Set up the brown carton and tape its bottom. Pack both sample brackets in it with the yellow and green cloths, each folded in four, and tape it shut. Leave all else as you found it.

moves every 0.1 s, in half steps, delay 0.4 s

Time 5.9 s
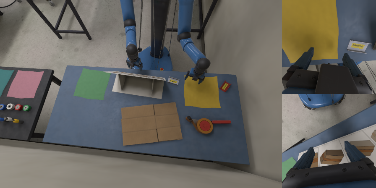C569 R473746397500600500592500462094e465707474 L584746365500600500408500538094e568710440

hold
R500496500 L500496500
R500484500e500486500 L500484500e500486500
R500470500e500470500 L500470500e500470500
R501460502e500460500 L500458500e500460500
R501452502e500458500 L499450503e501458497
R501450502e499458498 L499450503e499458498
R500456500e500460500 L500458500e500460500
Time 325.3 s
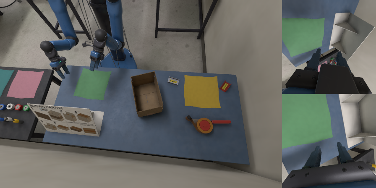C569 R341727373513587452485454412051e337729461 L404704373459571443488434426051e438730448

hold
R503504496503500501500 L500508496504500498500
R504510494504500500500 L500520491507498496500
R505520488507502501500 L500534482511498495500
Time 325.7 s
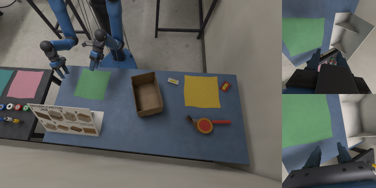C569 R340727373513587452485454412051e337729461 L404704373459571443488434426051e438730448

R508528485511502504497 L500548473516496492497
R513534480513500504500 L501560466521496489500
R513538478515502504500 L502568463525496487500
R514540475517502503500 L501570462524494486500
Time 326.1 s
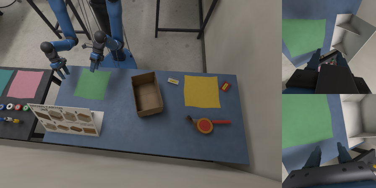C569 R341728372512588454484456411051e337728460 L404707371461574445487437424051e438730447

R513540476517502503500 L501570462524494486500
R511538477515502504500 L500568464523496488500
R511538477515502504500 L500566464523496488500
R509538478517502503500 L501564466522496487500
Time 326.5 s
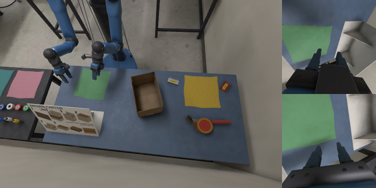C569 R344737367510593464484466407048e338726456 L404722364469585458484452414048e437729443

R504536478517502503497 L499560467521496487497
R500532478515500504500 L497556468521498489500
R497532477515500504500 L496552470520498490500
R497532477515500504500 L496550473519498488500
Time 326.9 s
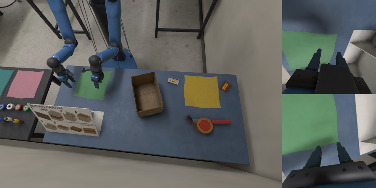C569 R346746362507597477484478404048e340723449 L403737355480594474483470406048e434725436

R498530479514500502500 L496550473517500489500
R498528483512502501500 L497544477514500493500
R496528488510502502500 L498538483511500495500
R498524492505500502500 L499530489507500496500
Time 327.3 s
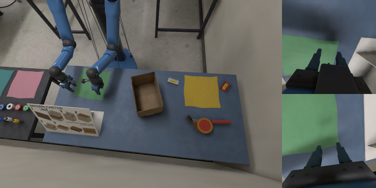C569 R346754357505599490483491402045e341718441 L403750348490599489483487402045e431720428

R500520496 L498524496
R500518500500500500500 L500518500
R501514502 L501514502
R500510500 L500510500
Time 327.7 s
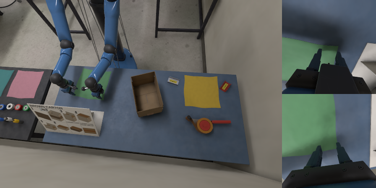C569 R345760353504600499483500401045e341712433 L402760343496600500483499402045e428714420

R500506500 L500508500
hold
hold
R501500502
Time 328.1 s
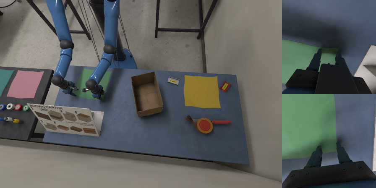C569 R345764353504600499483500401045e341711433 L402764343496600500483500401045e428713419

hold
hold
R500502500 L500502500
R500504500 L500506500
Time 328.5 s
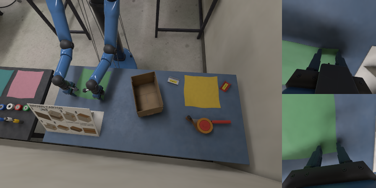C569 R345765353504600499483500401045e341711433 L402765343496600500483500402045e428713419

R500504500 L500506500
R500504500 L500506500
R500504500 L500506500
R500504500 L500508500
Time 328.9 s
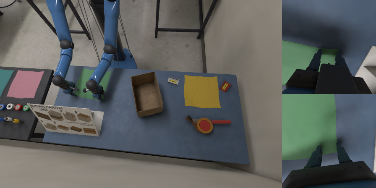C569 R345765353504600499483500401045e341712433 L402765343496600500483500401045e428713419

L500510500
R500504500
hold
hold
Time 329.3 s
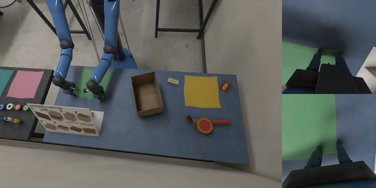C569 R345766353504600499483500401045e341711433 L402766343496600500483500401045e428713419

L500508500500500500500
R500506500
hold
hold
R500506500500500500496 L500508500500500500496
hold
hold
L500508500500500500497
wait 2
